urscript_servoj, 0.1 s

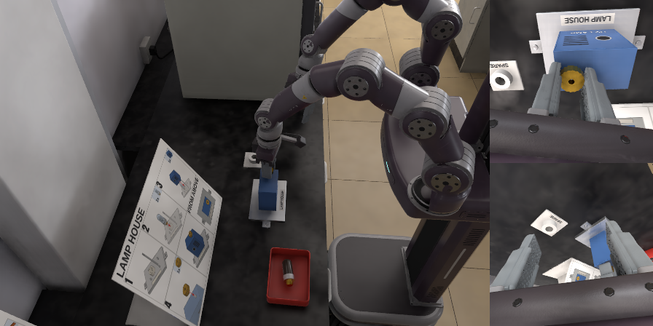R joints 6 -5 48 101 39 32 -93, 417 -154 168, 21 31 -93, -82 58 0, 78. L joints -18 33 21 83 0 42 5, 488 52 118, 1 0 -100, 23 97 0, 26. Torso joints 718. Base. Camera 438 856 1047, 10 -66 -74, -99 -10 -4
servoj([0.1094, -0.0918, 0.8365, 1.7545, 0.6757, 0.5530, -1.6312]) # right
rq_move(43) # right
servoj([-0.3110, 0.5787, 0.3667, 1.4529, -0.0043, 0.7321, 0.0830]) # left
rq_move(184) # left
set_torso([0.718])
set_base([0.000, 0.000, 0.0000])

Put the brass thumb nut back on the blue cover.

servoj([0.1089, -0.0935, 0.8366, 1.7560, 0.6758, 0.5525, -1.6309]) # right
servoj([-0.3139, 0.5821, 0.3689, 1.4517, -0.0147, 0.7416, -0.4387]) # left
rq_move(211) # left
set_base([0.000, 0.000, 0.0001])
